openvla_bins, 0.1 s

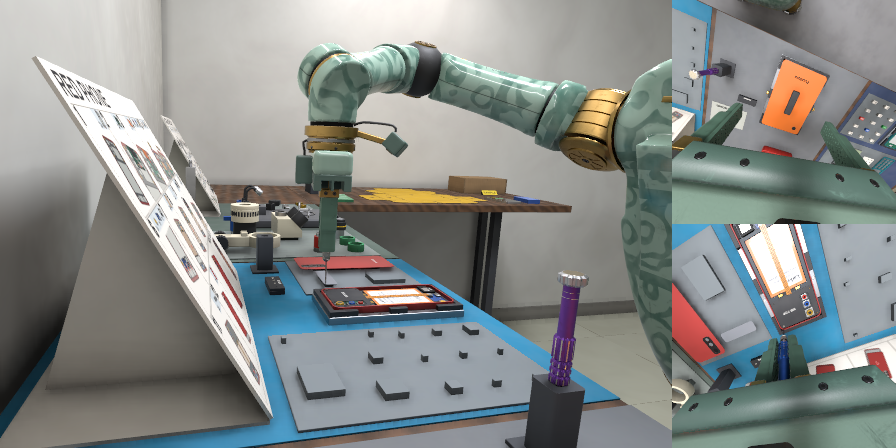R -12 23 638, -5 98 18, 9 18 -98, 13. L 232 -29 147, -4 98 18, 40 18 -90, 110. Base. Camera 221, 5 -98 -18

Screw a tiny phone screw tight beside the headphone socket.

128 129 129 127 158 133 16 128 128 128 128 128 128 255 128 128 128
